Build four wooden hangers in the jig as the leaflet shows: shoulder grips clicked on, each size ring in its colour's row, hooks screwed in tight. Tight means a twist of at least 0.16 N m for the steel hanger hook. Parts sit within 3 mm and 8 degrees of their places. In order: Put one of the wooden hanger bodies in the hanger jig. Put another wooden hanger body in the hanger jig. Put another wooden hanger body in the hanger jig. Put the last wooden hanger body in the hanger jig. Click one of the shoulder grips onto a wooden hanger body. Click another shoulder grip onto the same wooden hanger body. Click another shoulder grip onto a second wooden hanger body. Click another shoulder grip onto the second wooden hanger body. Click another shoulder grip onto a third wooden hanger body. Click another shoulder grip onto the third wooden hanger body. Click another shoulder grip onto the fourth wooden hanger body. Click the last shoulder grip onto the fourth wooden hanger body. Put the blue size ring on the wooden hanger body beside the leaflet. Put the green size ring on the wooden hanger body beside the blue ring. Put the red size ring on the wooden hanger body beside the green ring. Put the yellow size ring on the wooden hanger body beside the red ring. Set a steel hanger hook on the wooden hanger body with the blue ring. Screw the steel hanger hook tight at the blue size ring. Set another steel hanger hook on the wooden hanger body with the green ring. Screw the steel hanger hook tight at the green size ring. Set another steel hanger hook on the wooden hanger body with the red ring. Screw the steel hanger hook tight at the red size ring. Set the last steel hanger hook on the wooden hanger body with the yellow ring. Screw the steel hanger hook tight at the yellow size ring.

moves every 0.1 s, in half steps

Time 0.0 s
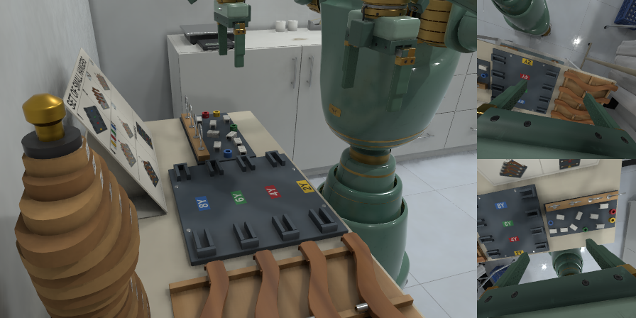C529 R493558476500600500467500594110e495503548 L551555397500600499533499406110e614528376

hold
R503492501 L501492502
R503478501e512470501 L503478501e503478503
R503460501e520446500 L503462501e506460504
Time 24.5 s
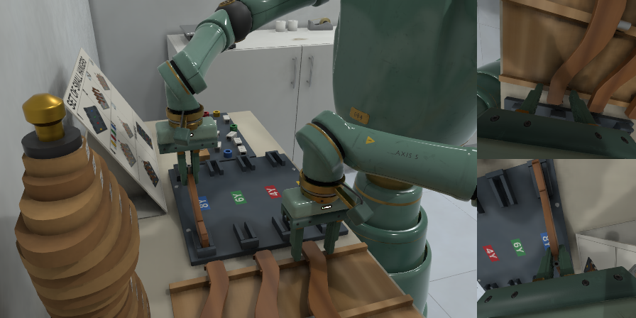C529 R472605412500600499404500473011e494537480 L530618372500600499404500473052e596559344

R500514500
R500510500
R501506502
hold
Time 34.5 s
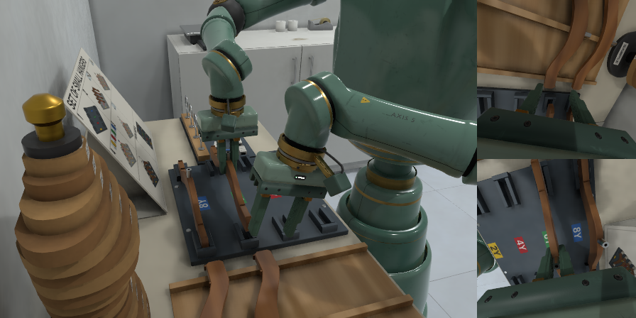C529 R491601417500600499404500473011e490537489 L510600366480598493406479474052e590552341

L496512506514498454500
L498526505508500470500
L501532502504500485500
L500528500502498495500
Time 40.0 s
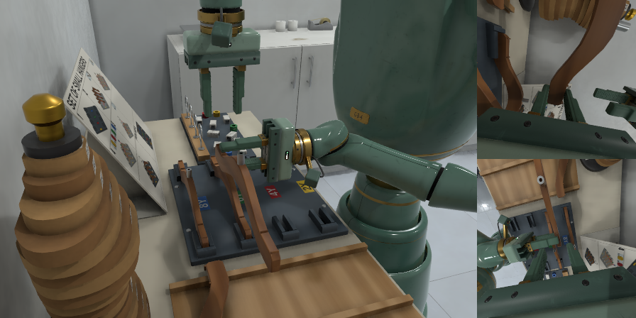C529 R490560395500600500404500473039e498511467 L488583399404500472500400500029e600583372

L474500600
L473500598
L474500596
L478500585
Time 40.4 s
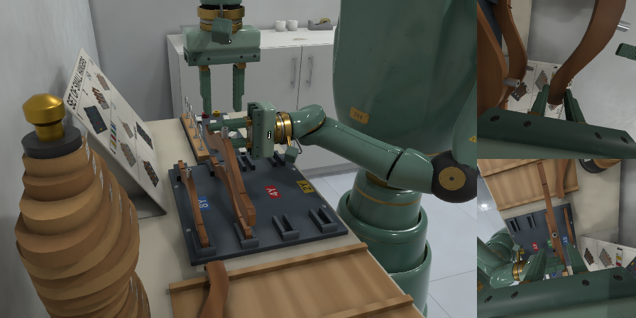C529 R490559395500600500404500473039e498510467 L482583421404500472500400500029e590586390

L482500570
L489500547e477496531
L494498525e484496514
L499498512
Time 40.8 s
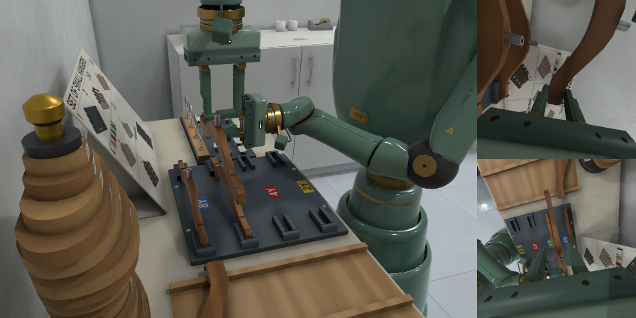C529 R490559395500600500404500473039e498510467 L479583432404500472500400500029e585586398

hold
L500500500498500501500
L500500500
hold
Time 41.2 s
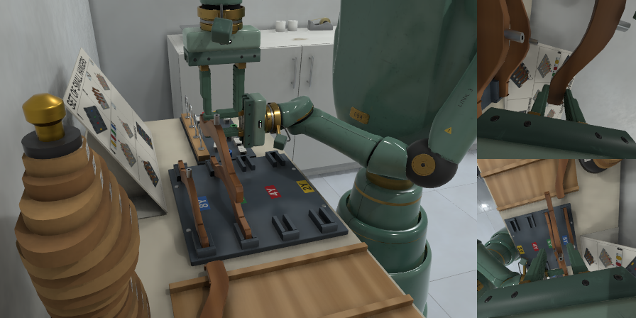C529 R490559395500600500404500473039e498510467 L479583433404500473500400501029e585586399

hold
R498510510
R493522519
R491536528
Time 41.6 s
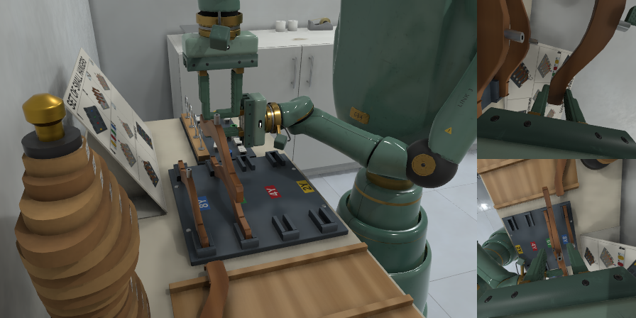C529 R489563398500600500404499473039e497512469 L479583433404500473500400501029e585586399

R490544535
R492544530
R496540520502500499500
R500530509
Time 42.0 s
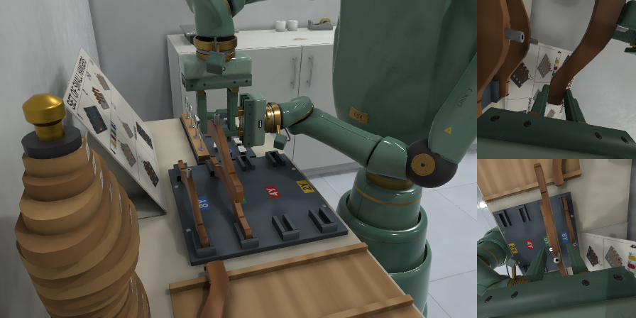C529 R487572403500600500404500473039e493518475 L479583433404500473500400501029e585586399

R501518502
R500510500
hold
hold
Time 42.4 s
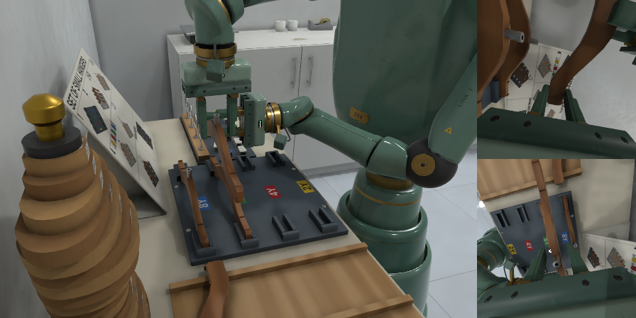C529 R487574403500600500404500474039e493520475 L479583433404500473500400501029e585586399

R502498499500500500460
hold
R501498502
hold
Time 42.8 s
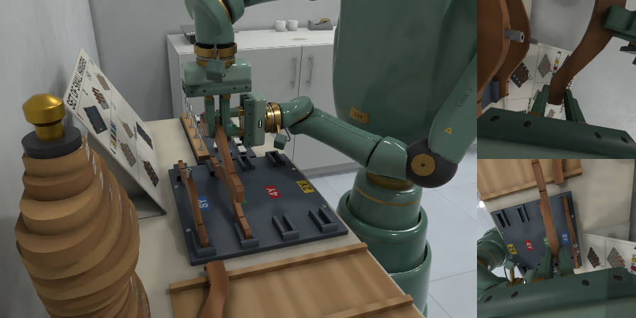C529 R487574403500600500404500473011e493520475 L479583433404500473500400501029e585586399

hold
hold
L502500499500500500523
hold
hold
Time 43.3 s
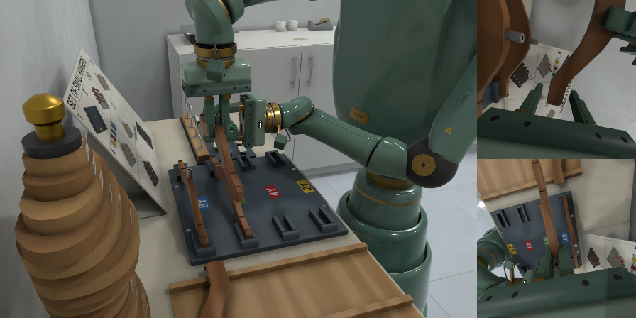C529 R487574403500600500404500473011e493520475 L479583433404500472500400501052e585586399

hold
L507498501
L520498506
L534500498
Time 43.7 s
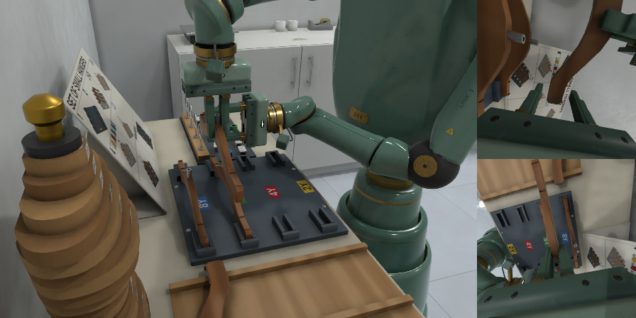C529 R487574403500600500404500474011e493520475 L481583433404500473500400501052e587587399

R501498502 L546498475
R499498507 L553500443
R498498514 L551498415
R496498520 L548498399e557488408
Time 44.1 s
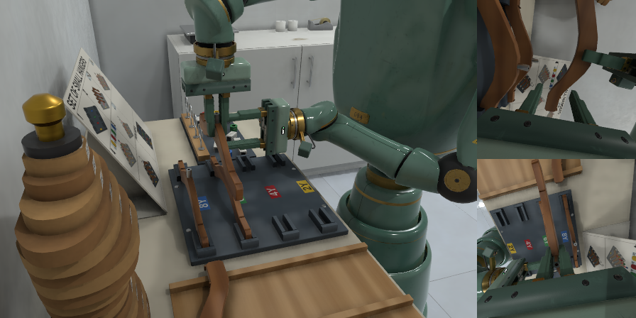C529 R487574405500600500404500473011e492520477 L492583421404500473500400501052e598588388

R495496522 L547498392e559478403
R497496521 L547498392e562472410
R497498521 L548498394e564466415
R495498522500500500500 L547498392e565456417
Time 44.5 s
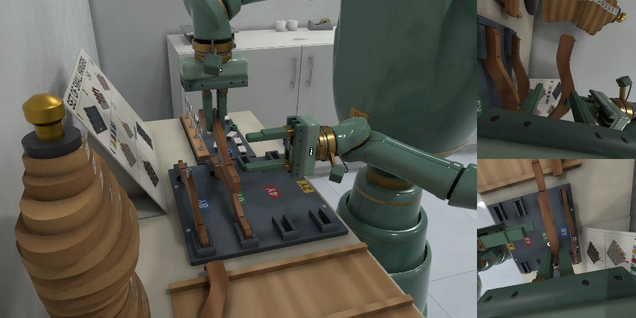C529 R486573410500600500404500474011e490519482 L502583398404500473500400501052e612582367

R495496522 L547498392e565446422
R499498522 L548498394e564440429
R507500525 L548498394e562434434
R531504525 L536500406501498493500
